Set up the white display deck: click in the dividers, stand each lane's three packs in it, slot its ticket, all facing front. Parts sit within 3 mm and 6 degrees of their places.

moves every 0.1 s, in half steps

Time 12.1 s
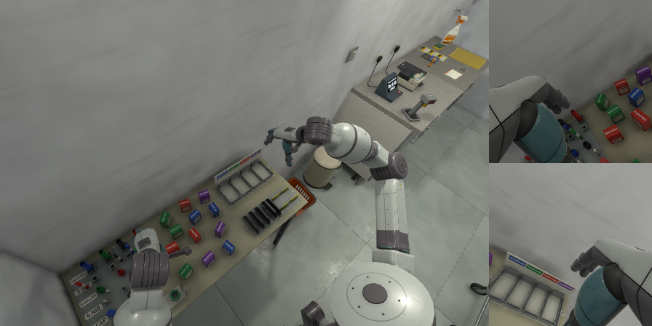C554 R552704414500600500441500581119t521486652i530630654m506630655e670702399 L441720310500600499558499419119t521514652i530370654m506370654e452733197

hold
hold
Ri501500500m501500500
Ri503500500m502500500
Rm503500500
Ri503501500
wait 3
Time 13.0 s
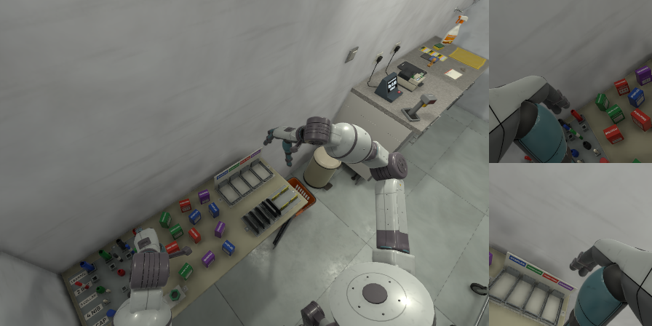C554 R552704414500600500441500581119t521486652i534630653m509630655e670702399 L441720310500600499558499419119t521514652i530370654m506370654e452733197

Ri500497501 L500496500
Rt500503501i500494501m500496500 L500482500
R500498500t500507501i500491501m500493500 L500462500
Rt500510501i500490500m500490500 L500442500
R500498500t500511501i500490500m500489500 L502428501
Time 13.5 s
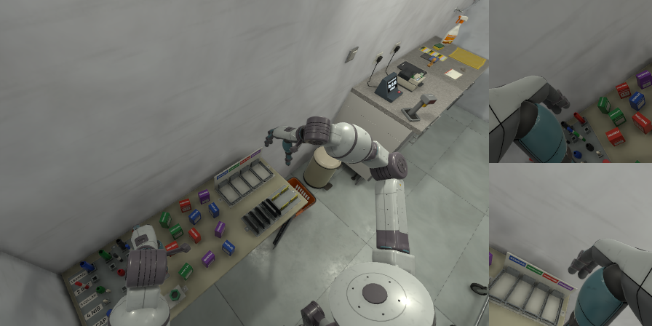C554 R552703414500600500441500581105t522495653i534619655m509622654e670702399 L441711310501600500558499419119t521514652i530370654m506370654e451731201

R500498500t500510500i500490500m500489500 L502416501
Rt500511500i500489500m500489500 L500410500e500454545
R500498500t500511500i500489500m500489500 L500414500e503444528
Rt500511500i500489500m500489500 L503424499e506444520
R501498498t500511500i500489500m500489500 L503440499e507452511
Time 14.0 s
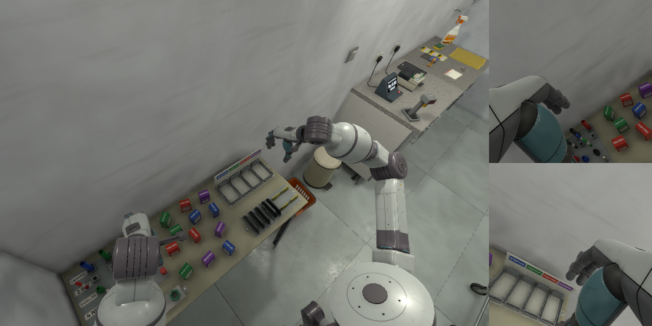C554 R552703414500600500441500581071t522511653i534602655m509604655e670702399 L441690310501600499558499419119t521514652i530370654m506370654e451719211

R500498500t500510500i500489500m500489500 L500456500e507462504
Rt500509500i500489500m500489500 L500476500e506472499
Rt500509500i500489500m500489500 L498492499
Rt500509500i500489500m500489500
Rt500510500i500489500m500489500
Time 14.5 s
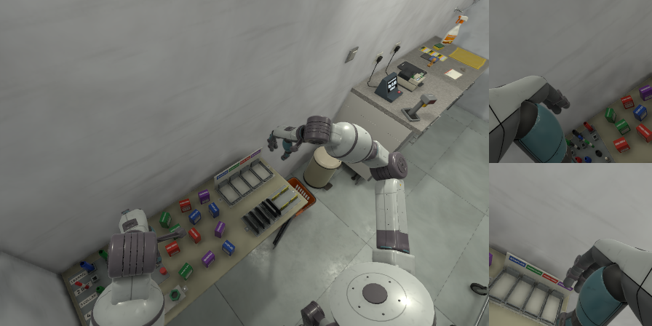C554 R552703414500600500441500581040t521525654i534585655m509587655e670702399 L441685310500600499559499419119t521514652i530370654m506370654e452713211

Rt500510500i500494500m500488500
R500498500t500511500i500494500m500495500
R501492498t500510500m500495500e492508505 L502492501e498502511
R501480498t500503499i500495499m500498499e483512508 L501482498e497500519
R500470500i500499500m500499500e480504509 L501470498e498492522
